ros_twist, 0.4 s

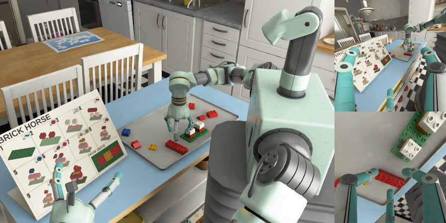R 351 -333 889, -1 0 -100, -86 51 1, 61, tips 0 -39 147, 34 19 146, -34 19 147. L 487 232 1116, 11 -98 -14, -91 -16 39, 142, tips 0 82 147, 71 -41 147, -71 -41 147. Base. Camera 203 729 1676, 15 -83 -54, -98 -19 1

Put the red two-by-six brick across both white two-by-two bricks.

right_twist: {linear: {x: 0.031, y: 0.022, z: -0.029}, angular: {x: -0.01, y: -0.01, z: 0.13}}
right_gripper: {position: 0.062}
right_thumb: {thumb_x: 0.000, thumb_y: 0.000, thumb_z: 0.000}
right_index: {index_x: 0.000, index_y: 0.000, index_z: 0.000}
right_middle: {middle_x: 0.000, middle_y: 0.000, middle_z: 0.000}
left_twist: {linear: {x: 0.000, y: 0.001, z: 0.000}, angular: {x: 0.00, y: 0.00, z: 0.00}}
left_gripper: {position: 0.142}
left_thumb: {thumb_x: 0.000, thumb_y: 0.000, thumb_z: 0.000}
left_index: {index_x: 0.000, index_y: 0.000, index_z: 0.000}
left_middle: {middle_x: 0.000, middle_y: 0.000, middle_z: 0.000}
cmd_vel: {linear: {x: 0.000, y: 0.000}, angular: {z: 0.000}}
